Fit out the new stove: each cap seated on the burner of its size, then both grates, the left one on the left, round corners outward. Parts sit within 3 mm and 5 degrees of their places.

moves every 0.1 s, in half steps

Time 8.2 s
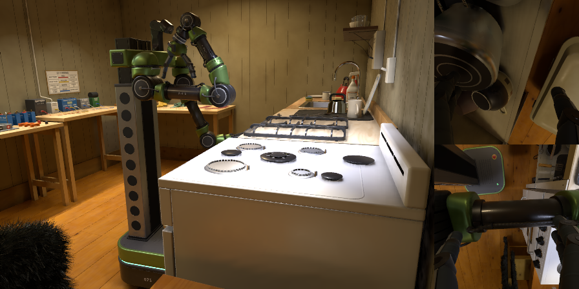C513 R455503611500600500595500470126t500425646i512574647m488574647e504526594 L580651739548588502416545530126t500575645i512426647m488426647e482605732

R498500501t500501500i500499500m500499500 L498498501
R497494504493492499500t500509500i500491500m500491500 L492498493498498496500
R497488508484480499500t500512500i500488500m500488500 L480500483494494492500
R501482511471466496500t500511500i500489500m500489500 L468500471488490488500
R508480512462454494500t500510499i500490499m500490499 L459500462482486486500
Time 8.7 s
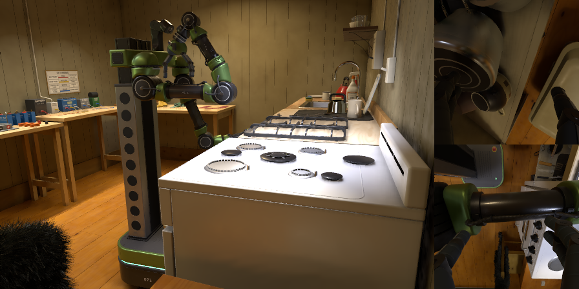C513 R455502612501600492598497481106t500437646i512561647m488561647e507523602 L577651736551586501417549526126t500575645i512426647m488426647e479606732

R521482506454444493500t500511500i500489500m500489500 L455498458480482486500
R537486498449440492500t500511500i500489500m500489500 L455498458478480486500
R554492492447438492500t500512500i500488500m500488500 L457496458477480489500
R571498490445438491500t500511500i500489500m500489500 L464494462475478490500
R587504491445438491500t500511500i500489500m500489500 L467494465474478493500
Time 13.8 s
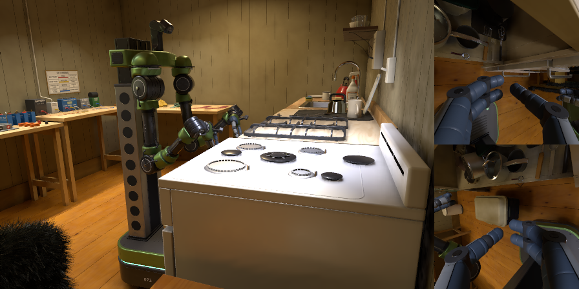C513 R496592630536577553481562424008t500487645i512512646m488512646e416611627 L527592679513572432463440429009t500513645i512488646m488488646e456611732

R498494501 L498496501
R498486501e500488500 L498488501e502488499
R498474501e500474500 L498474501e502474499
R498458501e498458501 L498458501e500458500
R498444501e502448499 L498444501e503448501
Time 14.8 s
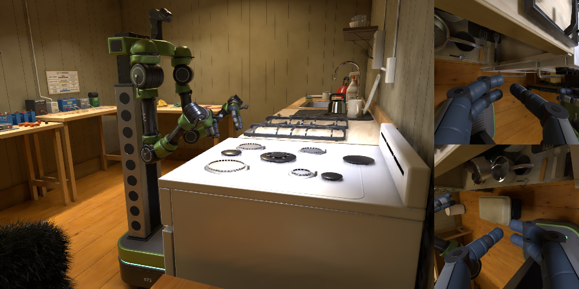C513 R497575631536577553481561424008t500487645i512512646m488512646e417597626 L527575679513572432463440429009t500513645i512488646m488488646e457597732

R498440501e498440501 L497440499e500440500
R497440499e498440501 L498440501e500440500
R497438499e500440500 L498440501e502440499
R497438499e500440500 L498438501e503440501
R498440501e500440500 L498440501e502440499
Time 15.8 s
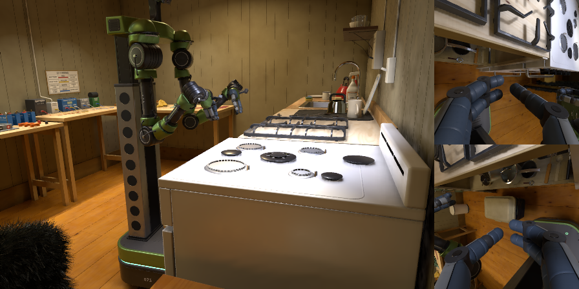C513 R496552630536577553481562424008t500487645i512512646m488512646e417575626 L527552679513572432463440429009t500513645i512488646m488488646e457574732

R498446501e496440502 L498446501e497440499
R498456501e492444506 L498458501e493444499
R498472501e492460506 L498472501e494462501
hold
hold
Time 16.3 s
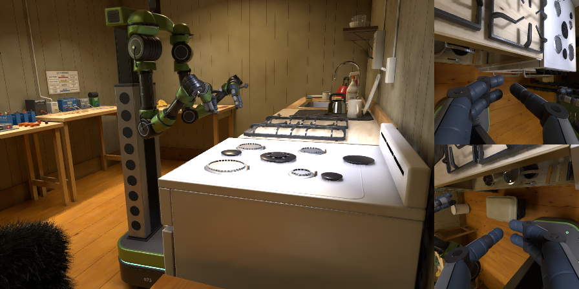C513 R496546631536577553481562424008t500487645i512512646m488512646e416565627 L527546679513572432463440429009t500513645i512488646m488488646e455565732

hold
hold
E504504
E522521
E546544
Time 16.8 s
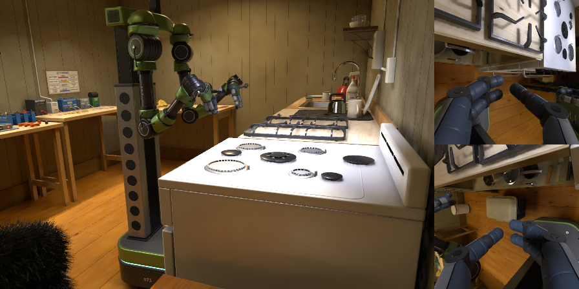C513 R497546630536577553481562424008t500487645i512512646m488512646e416565627 L527546679513572432463440429009t500513645i512488646m488488646e456565732

E564561
E562558
hold
hold
hold
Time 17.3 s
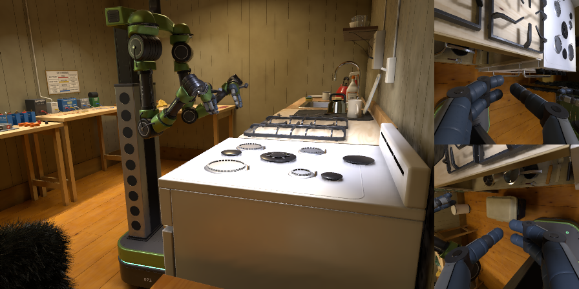C513 R497546631536577553481562424008t500487645i512512646m488512646e416565627 L527546679513572432463440429009t500513645i512488646m488488646e456565732

hold
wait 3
B500499500
B502494499
B504485498
B507476497
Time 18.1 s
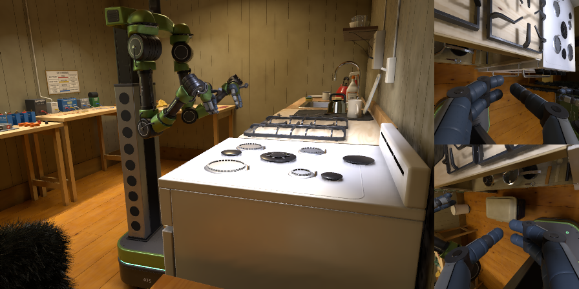C513 R496546629536577552480561423008t500487645i512512646m488512646e416565624 L527546678513572432463440429009t500513645i512488646m488488646e456565729

R498500490502500500500 B509467496
L496498491 B511459495
R497500496 B513451494
B515445494
B516440493
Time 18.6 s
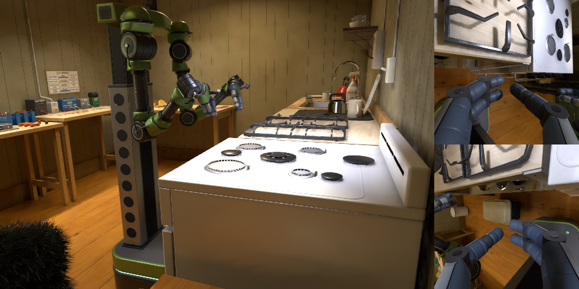C513 R494546604537577552479562424008t500487645i512512646m488512646e414565602 L526546652511572432462440430009t500513645i512488646m488488646e456565706

B517436492
B518432491
B519429491
B519428492
B519429492
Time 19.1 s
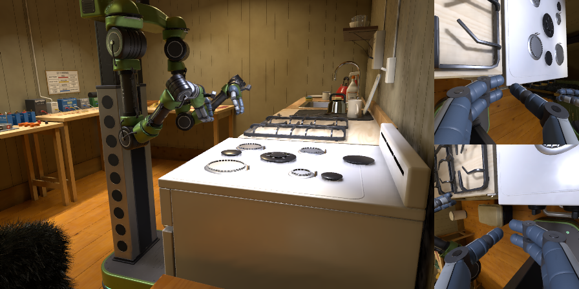C513 R490546565539577551477562425008t500487645i512512646m488512646e409565566 L523546612509572432460440431009t500513645i512488646m488488646e454565669

B519430491
B518432491
B517436492
B516441493
B515447494
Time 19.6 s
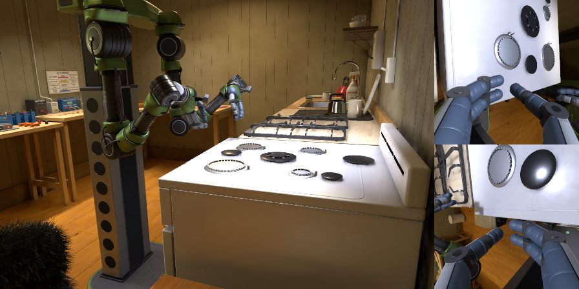C513 R485546528540576550475562426008t500487645i512512646m488512646e404565531 L519546574507572432458440432009t500513645i512488646m488488646e452565632

B513453494
B511461495
B509469496
B506477498
B503486498
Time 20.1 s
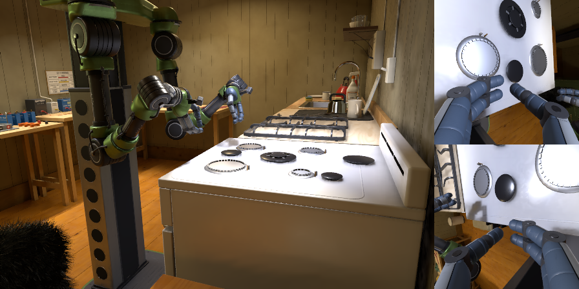C513 R482546507541576550474562426008t500487645i512512646m488512646e401565511 L517546552506573431457440433009t500513645i512488646m488488646e451565612

hold
hold
hold
hold
hold
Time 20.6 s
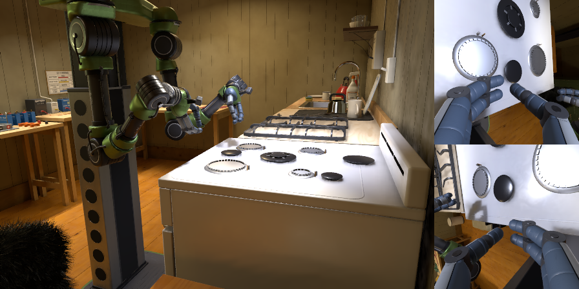C513 R482546506541577549473562426008t500487645i512512646m488512646e401565510 L517546552506572431456440433009t500513645i512488646m488488646e451565611

hold
hold
hold
hold
R507500502501498502500 L497502497501496502500
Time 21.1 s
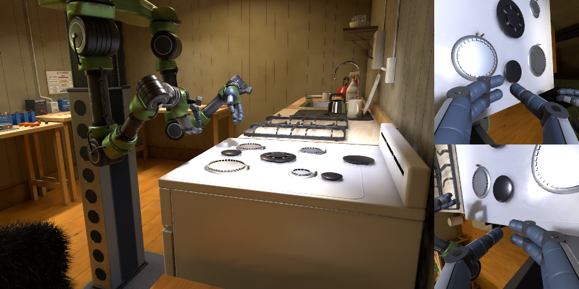C513 R482546506541577549473562426008t500487645i512512646m488512646e401565510 L517546551506572431456440433009t500513645i512488646m488488646e451565611

R518504503501496504500 L495504489504492505500
R533508506502494506500 L490508478505486511500
R548512508502490508500 L487510466509482516500
R563516510503488510500 L484514457508476523500
R574518511505486511500 L482516451509472526500
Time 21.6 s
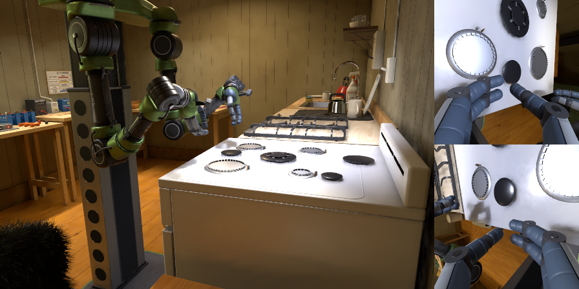C513 R488548507536578552474562426008t500487645i512512646m488512646e406565506 L516548547506575435467440427009t500513645i512488646m488488646e448565611

R580520511506484513500 L481520447506468529500
R580520511504484515500 L481520447506468529500
R576518512504484513500 L480520450504470528500
R570516512503486512500 L481516455501472525500
R557512509503488510500 L484514463500478521500
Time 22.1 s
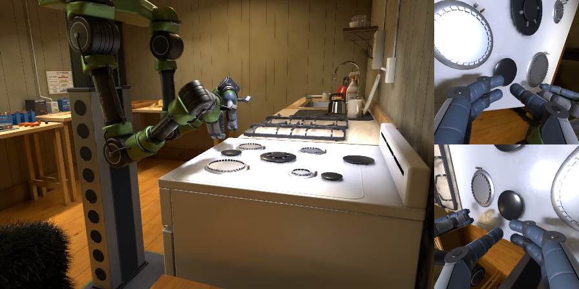C513 R503552509523579557476562425008t500487645i512512646m488512646e421563499 L512552537504579439494439421009t500513645i512488646m488488646e444565612

R541510507502492508500 L488510472498482515500
R524506506
R511502503 L496502493499494504500
L497500497
hold
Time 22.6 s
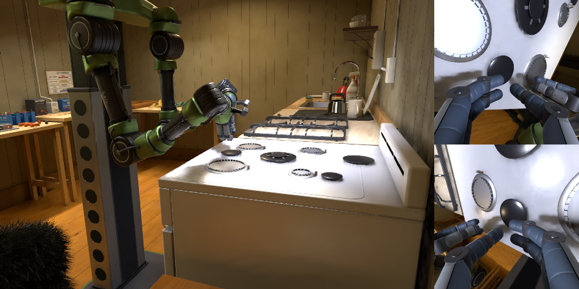C513 R508553510518579559477562425008t500487645i512512646m488512646e426561497 L511553534503579439504439421009t500513645i512488646m488488646e442565613

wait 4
L497498503
R496498501
hold
hold
hold
R498500501 L498500501
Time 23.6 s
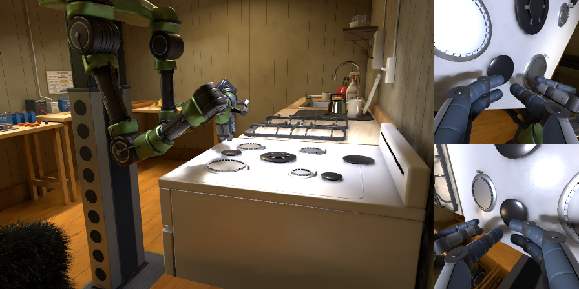C513 R508553510518579559477562425008t500487645i512512646m488512646e426561497 L511553534503579439504439421009t500513645i512488646m488488646e441565613

R498508501e502510499 L498508501e502510499
R498524501e502524499 L498522501e502524499
R498536501e502538499 L498536501e502538499
R498540501e502542499 L498540501e502542499
R498528501e502532499 L498530501e502532499
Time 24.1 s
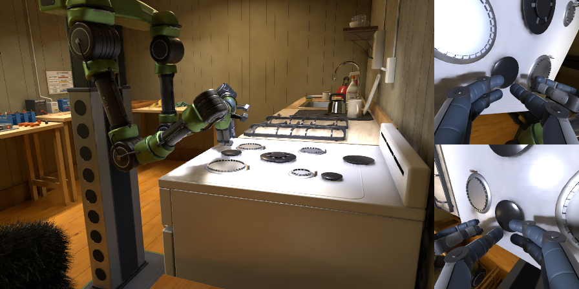C513 R508558510518579559477562425008t500487645i512512646m488512646e426565497 L511558534503579439504439421009t500513645i512488646m488488646e441569613

hold
hold
hold
hold
R499516502 L498514501
R499532504 L498530501
